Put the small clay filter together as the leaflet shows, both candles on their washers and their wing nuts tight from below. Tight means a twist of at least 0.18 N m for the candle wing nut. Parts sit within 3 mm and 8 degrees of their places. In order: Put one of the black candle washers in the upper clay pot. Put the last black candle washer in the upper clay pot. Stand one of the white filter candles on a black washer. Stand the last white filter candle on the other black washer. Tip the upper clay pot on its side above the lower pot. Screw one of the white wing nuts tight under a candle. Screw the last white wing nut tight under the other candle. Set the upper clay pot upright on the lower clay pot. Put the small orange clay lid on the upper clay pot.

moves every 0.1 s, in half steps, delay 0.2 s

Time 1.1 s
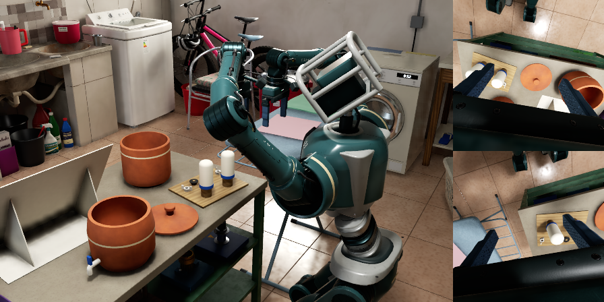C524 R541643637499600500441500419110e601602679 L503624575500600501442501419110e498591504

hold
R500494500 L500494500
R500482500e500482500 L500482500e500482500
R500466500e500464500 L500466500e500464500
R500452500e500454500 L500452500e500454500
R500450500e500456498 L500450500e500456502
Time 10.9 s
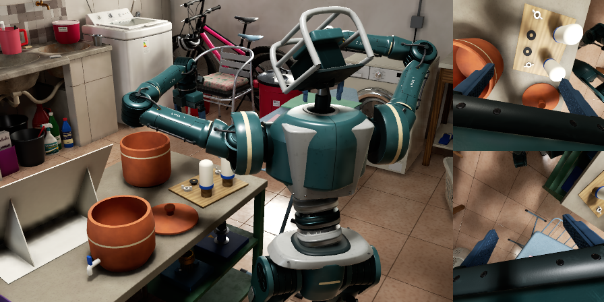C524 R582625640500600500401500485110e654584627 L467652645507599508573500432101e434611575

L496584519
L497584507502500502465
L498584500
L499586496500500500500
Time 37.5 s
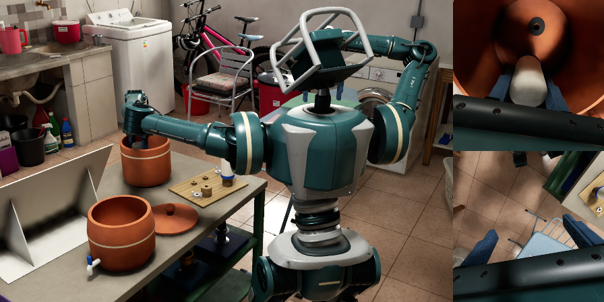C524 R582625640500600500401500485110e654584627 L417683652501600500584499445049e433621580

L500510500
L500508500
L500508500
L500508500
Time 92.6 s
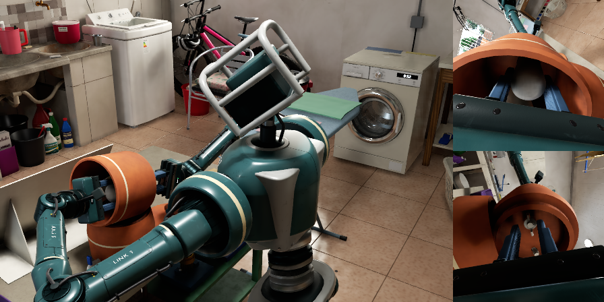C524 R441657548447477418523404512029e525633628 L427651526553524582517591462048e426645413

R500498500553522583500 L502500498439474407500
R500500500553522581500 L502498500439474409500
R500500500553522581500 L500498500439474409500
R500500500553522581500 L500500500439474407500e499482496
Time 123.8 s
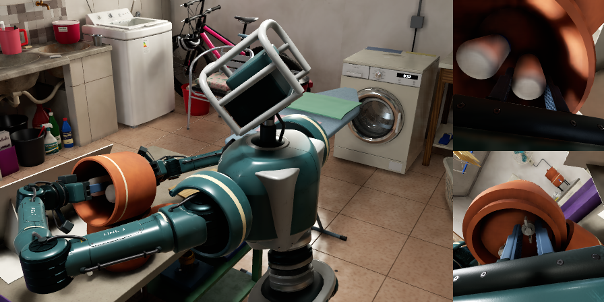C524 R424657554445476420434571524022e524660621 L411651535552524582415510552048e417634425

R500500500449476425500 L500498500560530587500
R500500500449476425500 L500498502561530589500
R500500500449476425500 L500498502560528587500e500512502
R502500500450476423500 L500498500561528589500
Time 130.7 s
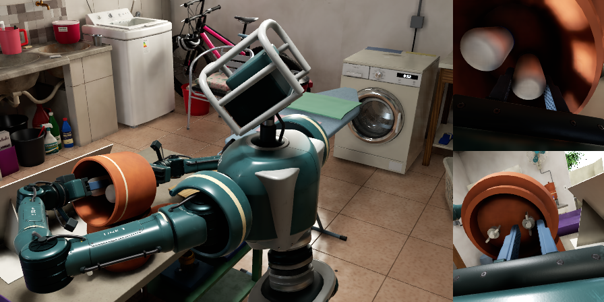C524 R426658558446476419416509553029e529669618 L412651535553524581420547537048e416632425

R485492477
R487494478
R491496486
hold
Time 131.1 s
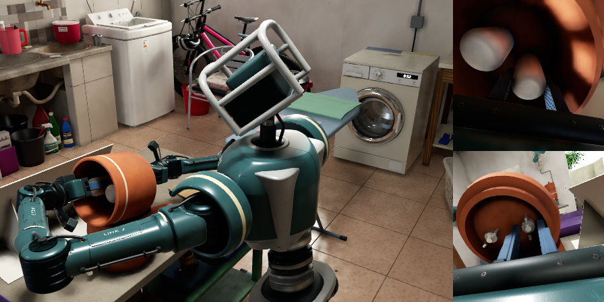C524 R424657555446476419416509553029e525669617 L412651535553524581420547538048e416632425

hold
R502498500500500500483
hold
hold
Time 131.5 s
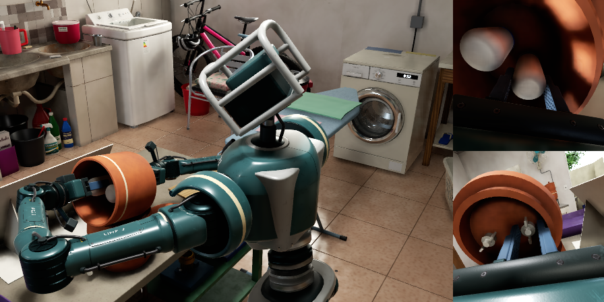C524 R423656553446476419416510553029e525669617 L412651535553524581420547538048e416632425

hold
R500500500497500495500 L502500498503504505500
R500500500481492471500 L500500500524512536500
R500500500464484447500 L500500500548522569500e500506500
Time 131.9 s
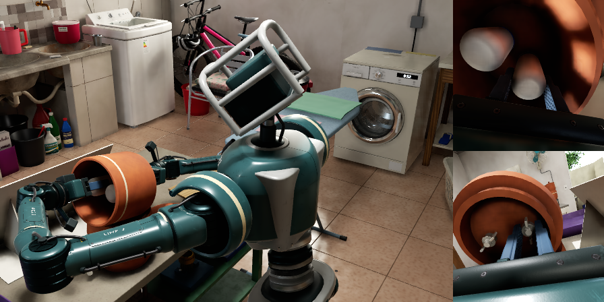C524 R423656553446476419416510553022e525669617 L412651535553524581420546538048e416632425

R500500500457480436500 L500500500558528586500
R500502500455480434500 L500500500558528588500
R500502500455478434500 L500500500560528587500
R500500500454478432500e490468512 L500498500561530589500
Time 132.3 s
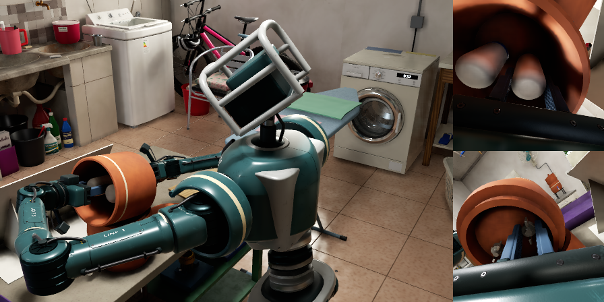C524 R423656553446476420423553536022e524665619 L411651535553525581418489556048e417635425

R500502500454478432500 L498498500561530589500
R502502500455478434500 L500498500560528587500
R502500500456478432500 L500498500562528589500
R502500500456478432500 L500498500561528589500
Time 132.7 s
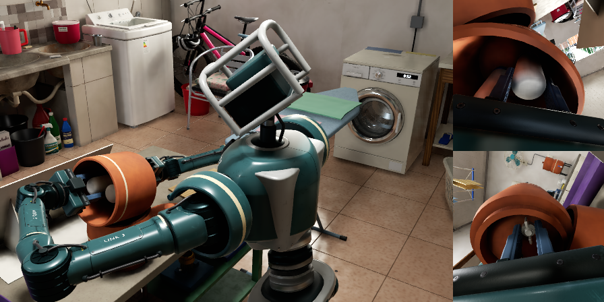C524 R423656553446475420457590501022e523659621 L411651536553525581461422549048e417639425

R500500500456480432500 L500498500561528589500
R500502500456480432500e489466506 L500498500561526589500e500514502
R502502500456478432500 L500496500561526589500
R500502500456478432500 L500496500561528589500
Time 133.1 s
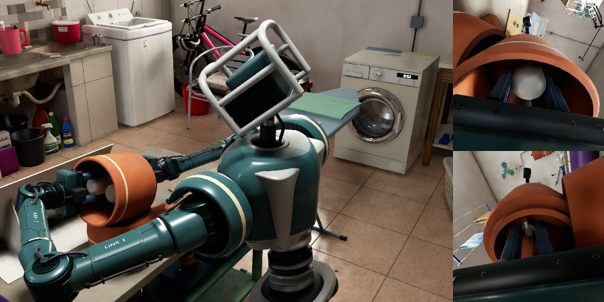C524 R423656553446475420506594466022e521654623 L411651536553525581528405511048e417644426

R502504500458480431500 L502498500560528587500
R500502500458480431500 L502498500560528587500
R500502500458478431500 L502496500560526587500e504518501
R500502500459480435500 L502496498557526584500
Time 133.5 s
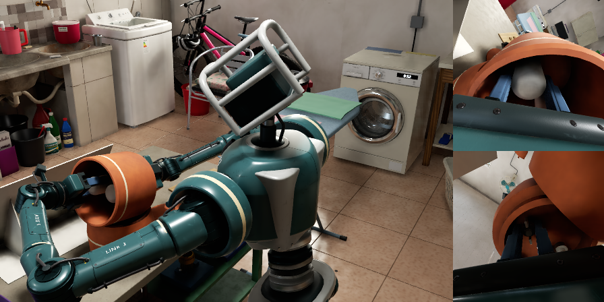C524 R423656553446475420554563444022e519648624 L411651536553524581577446466048e418648427

R500502500477488460500 L502498498536518551500
R500504502492496483500
L502498500502502502500
R500502502502500500500
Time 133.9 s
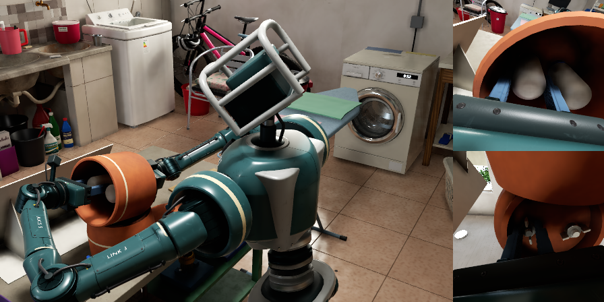C524 R423656553446475420577524441022e518645624 L411650536553525581584502445048e418651427

hold
R500502502499498494500e496488501
R500502502478490464500e490476500
R500504502454480430500
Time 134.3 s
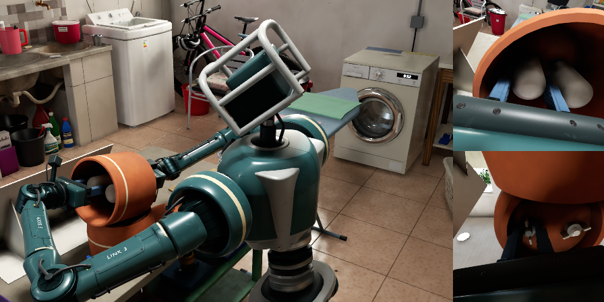C524 R423656553446475419578522441022e517644624 L412650536552525581584502445048e418651427

R500504502444474412500
R500504502441474409500
R501504504441474407500
R501504504441474407500e485466495
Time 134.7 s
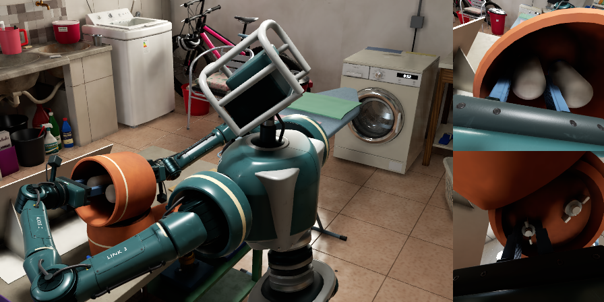C524 R423656553446475419583465456022e516640624 L411651536553525581584502445048e418651427

R499504504439474407500
R499502504441476410500
R499504504456482430500
R499504504471488453500e491484496
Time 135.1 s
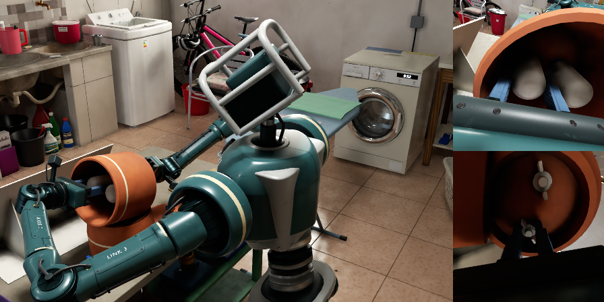C524 R423656553447475419537407504021e512632623 L411651536553525581584502445048e418650427

R500500500506502509500 L500500500500500500500
hold
hold
hold
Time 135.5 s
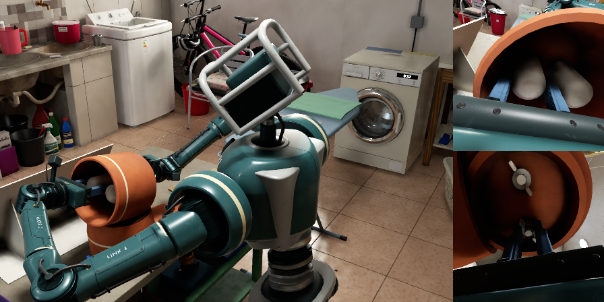C524 R423656553447475419530405510021e512631622 L411650535552525581584502445048e418650427

hold
R502500500502502502510 L500500502500500498508
hold
R500500500500500502500
hold
R500500500 L500502498
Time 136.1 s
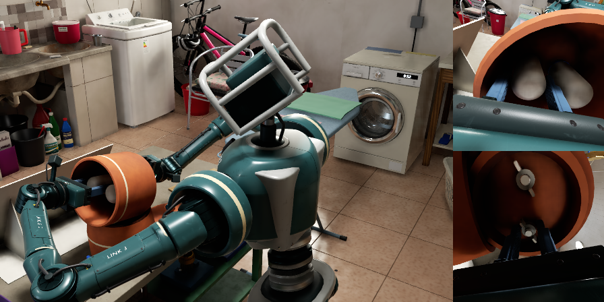C524 R423656553446475419530405509030e512631622 L412650536553525581584502445056e418650427

R503500503 L497500497
R506502509 L494498489
R518508525 L481490469
R528514543504498499500 L468486450
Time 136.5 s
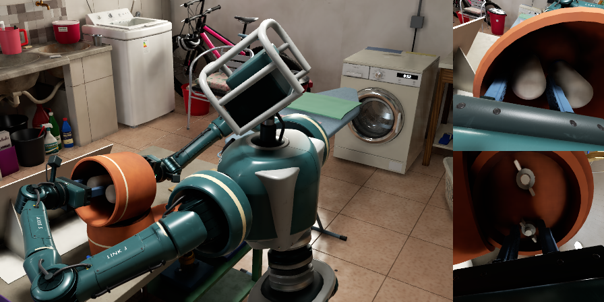C524 R423656553447475419531405509030e512632623 L411650535553525581584502445056e419650427

R534518552518494498500 L460482439
R533518548534488497500e534464515 L462480441494498493496
R532516544546482496500e536458513 L476476458482492475500
R533516546554478496500e528456508 L492472475472488457496
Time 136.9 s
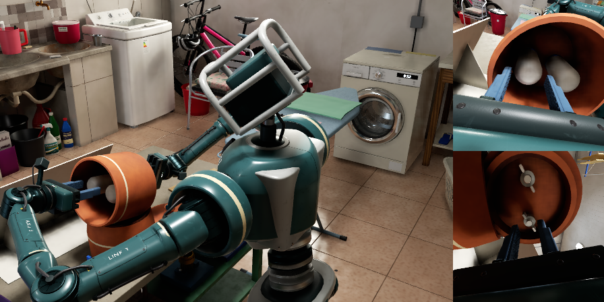C524 R429659562449483416530404502030e519627626 L404647524553525581584501446056e421647421

R533516548556476496500e519452502 L503470487466484448500
R532514544552474495500e509450496 L508468492464484447496
R527510537544478494500e501460494 L511466495464484447500
R518506527532482497500e501476496 L514466497464484447496
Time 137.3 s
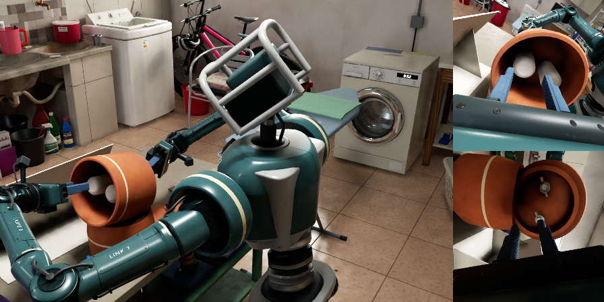C524 R437663572463519409529409470030e524618627 L403641519552525582583464458045e421643419

R509504512 L514468497464484449500
L514468499466484448500
L515468501466484446500
R500500500500500500500 L516468500464484447500
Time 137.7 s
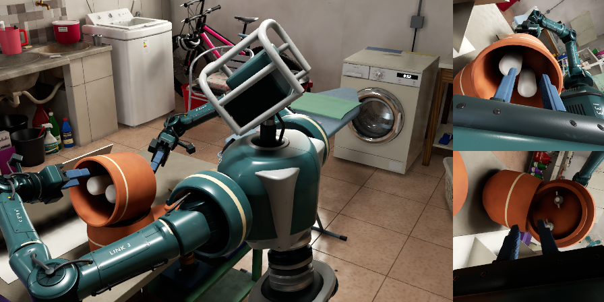C524 R440664576472537411531416456030e524615626 L406635518552525581568430478040e421639417

L516468500464484449500
L515470501466484450500
L512476499473488459500
L508482500481492471500
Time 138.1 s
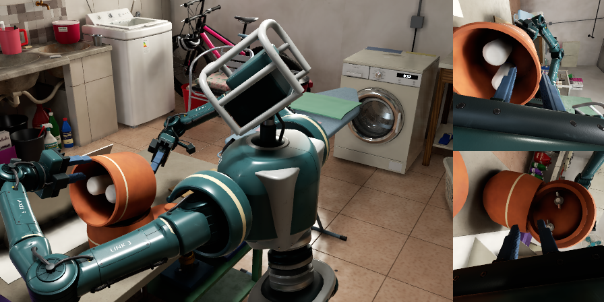C524 R440664576473537411531416456030e524615626 L410627519552525581531406509040e422635416

L504492501491496486500
L500498500497498495500
hold
L500500500
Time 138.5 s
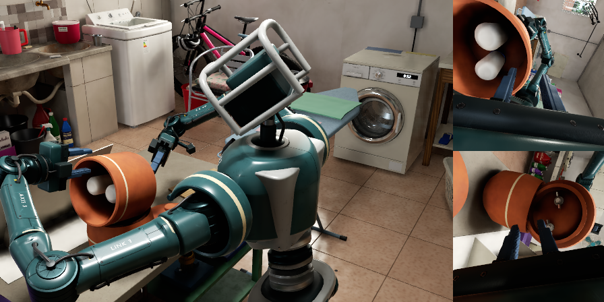C524 R440664576473537411531416456030e524615626 L411624519553525581513403521040e422634416

L503502503
L513506512503502505500
L522510526504502507500
L532514544503502505500
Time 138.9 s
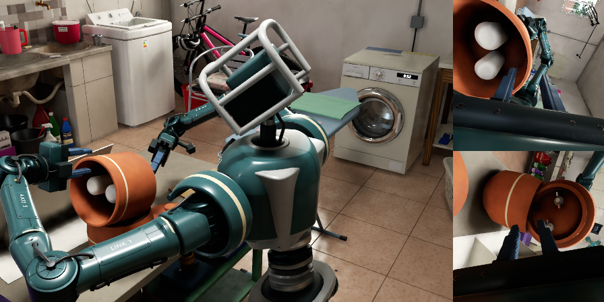C524 R440664576473537411531416456030e524615626 L411625519552525581513403521040e422635416

L539518557
L542520560500500502500
L539518557e485500526
L530514545e488498521
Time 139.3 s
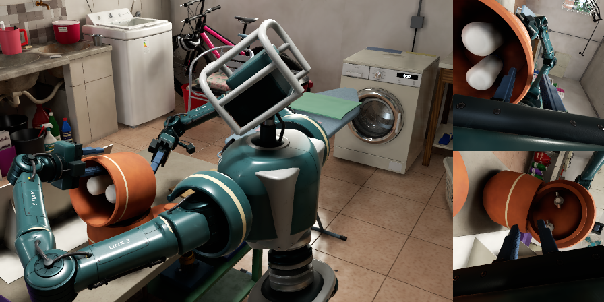C524 R440664576473537411531416456030e524615626 L419628529553525581517403519040e419637421

L521508530e490504521
L510506516e494504511
hold
hold
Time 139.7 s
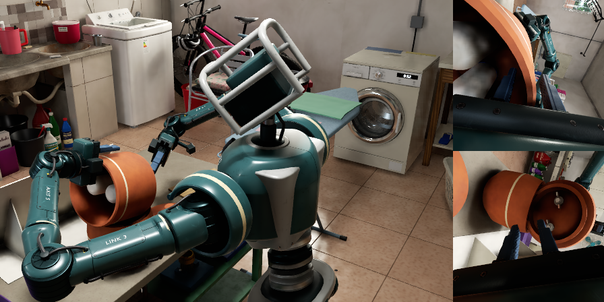C524 R440664576473536411531416456030e524614626 L424630537552525581517403519040e417637425

L500498498500500500460
hold
hold
hold
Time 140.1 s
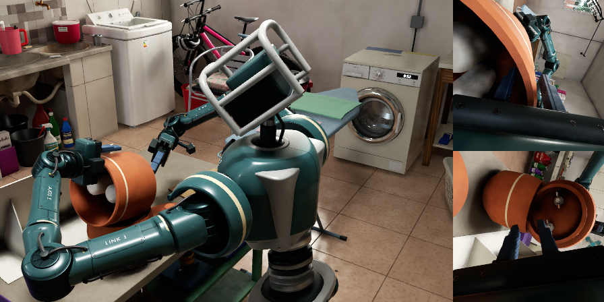C524 R440664576473537411531416456030e524615626 L424631538552525581517403519035e417637425

hold
hold
hold
hold
